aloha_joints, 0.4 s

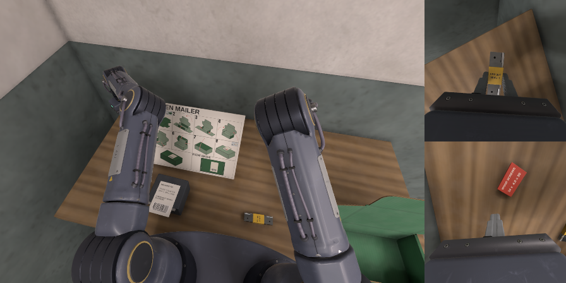R joints -34 71 -58 79 42 55 56, 563 -171 885, 0 0 -100, -98 -19 0, 0. L joints 4 76 -72 45 51 64 14, 624 494 885, 9 14 -99, 84 -54 0, 31. Torso joints 577. Base. Head 10 54. Camera 47 14 1581, 58 10 -81, 17 -98 0
[0.077, 1.325, -1.257, 0.786, 0.890, 1.114, 0.241, 0.28, -0.587, 1.242, -1.006, 1.379, 0.732, 0.951, 0.983, 0.00, 0.577, 0.000, 0.000, 0.000, 0.175, 0.944]

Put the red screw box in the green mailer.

[0.076, 1.323, -1.257, 0.788, 0.891, 1.112, 0.240, 0.23, -0.553, 1.194, -0.940, 1.402, 0.647, 0.906, 0.694, 0.36, 0.577, 0.000, 0.000, 0.000, 0.175, 0.944]
